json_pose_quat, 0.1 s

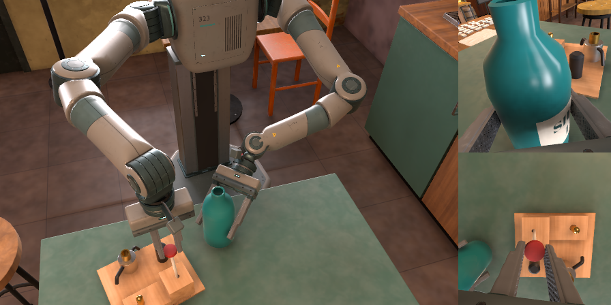R 761 -382 193, 1 3 -100, 0 -100 -3, 30. L 666 -236 68, 57 -70 -43, -78 -63 0, 87. Camera 1260 -450 998, -65 28 -71, 39 92 1
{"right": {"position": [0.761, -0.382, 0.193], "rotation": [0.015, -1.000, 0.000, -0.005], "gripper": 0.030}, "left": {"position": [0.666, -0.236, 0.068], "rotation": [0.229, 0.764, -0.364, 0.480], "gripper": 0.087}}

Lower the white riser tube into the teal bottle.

{"right": {"position": [0.760, -0.383, 0.234], "gripper": 0.028}, "left": {"position": [0.666, -0.237, 0.069], "rotation": [0.229, 0.764, -0.364, 0.481], "gripper": 0.078}}
